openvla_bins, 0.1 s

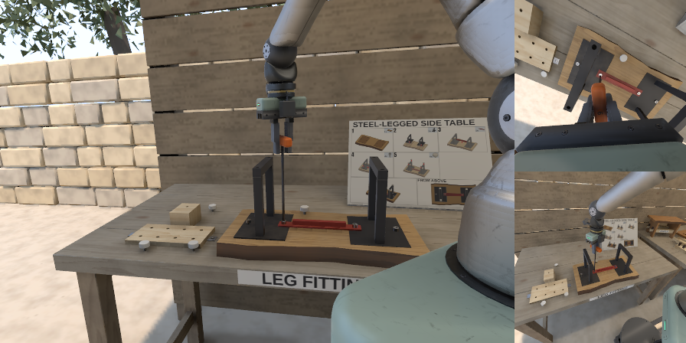R 61 -56 781, 4 97 22, 95 -11 30, 19. Camera 355, -4 -97 -22

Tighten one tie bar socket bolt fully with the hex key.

128 128 128 128 128 128 0
